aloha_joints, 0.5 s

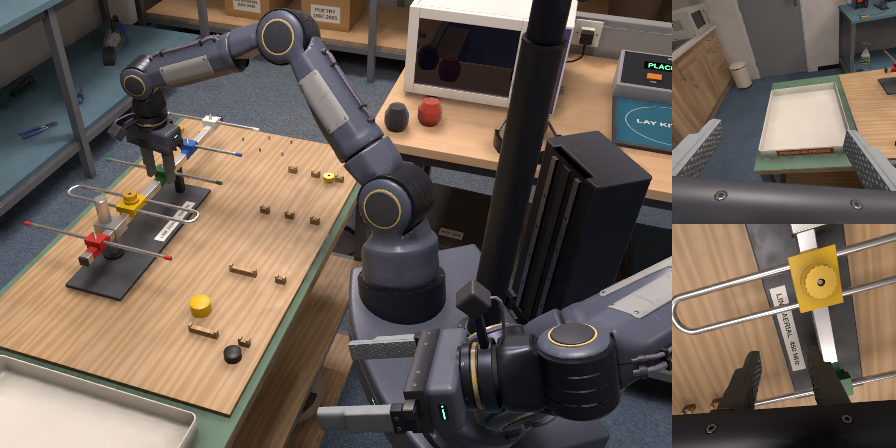R joints 44 33 12 67 -25 70 106, 450 -565 172, 0 -1 -100, 71 -70 0, 41. L joints 2 -49 -18 133 32 46 91, 295 255 421, 84 -44 -31, -52 -81 -27, 110. Torso joints 553. Base. Camera 435 667 972, -23 -75 -62, -96 28 1
[0.029, -0.854, -0.315, 2.319, 0.565, 0.796, 1.589, 1.00, 0.777, 0.584, 0.204, 1.167, -0.429, 1.215, 1.849, 0.37, 0.553, 0.000, 0.000, 0.000]

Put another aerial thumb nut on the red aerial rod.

[0.030, -0.854, -0.314, 2.318, 0.565, 0.797, 1.590, 1.00, 1.000, 0.440, 0.260, 1.393, -0.406, 1.101, 1.337, 0.44, 0.552, 0.000, 0.000, 0.000]
